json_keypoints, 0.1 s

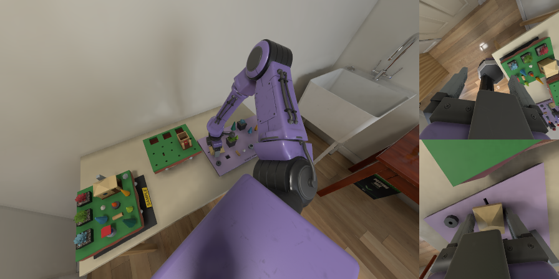R 394 -390 30, 0 0 -100, 86 -50 0, 72. L 400 390 342, 0 0 -100, 50 -87 0, 94. Base. Head -45 53. Camera 102 -53 717, 42 -43 -80, -71 -70 0
{"right": {"points": [393.7, -390.3, 149.9, 353.9, -367.2, 30.0, 433.1, -413.4, 29.9]}, "left": {"points": [400.0, 389.4, 461.5, 428.5, 340.2, 341.4, 371.8, 439.2, 341.6]}, "base": [0.0, 0.0, 0.000], "head": [-0.792, 0.924]}

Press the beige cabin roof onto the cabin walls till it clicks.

{"right": {"points": [393.7, -390.3, 149.8, 371.3, -377.3, 29.8, 415.9, -403.3, 29.8]}, "left": {"points": [400.1, 389.3, 461.5, 428.6, 340.1, 341.4, 371.9, 439.0, 341.6]}}
